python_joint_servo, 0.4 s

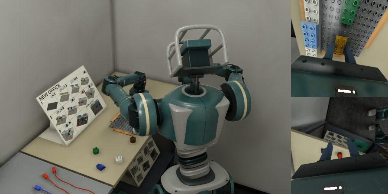R joints 84 30 -87 69 -95 88 -45, 573 -197 105, 0 -1 -100, -100 10 0, 46. L joints 87 16 -107 64 -85 73 7, 565 99 42, 1 1 -100, 64 77 1, 31. Torso joints 378. Base. Camera -991 492 1103, 82 -23 -52, -26 -96 1
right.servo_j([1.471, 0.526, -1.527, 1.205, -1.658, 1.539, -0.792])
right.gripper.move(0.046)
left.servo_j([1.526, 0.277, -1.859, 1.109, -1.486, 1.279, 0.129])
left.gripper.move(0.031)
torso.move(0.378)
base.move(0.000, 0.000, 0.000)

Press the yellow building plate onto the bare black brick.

right.servo_j([1.471, 0.523, -1.527, 1.199, -1.658, 1.539, -0.795])
left.servo_j([1.510, 0.267, -1.859, 1.082, -1.482, 1.277, 0.112])
left.gripper.move(0.000)
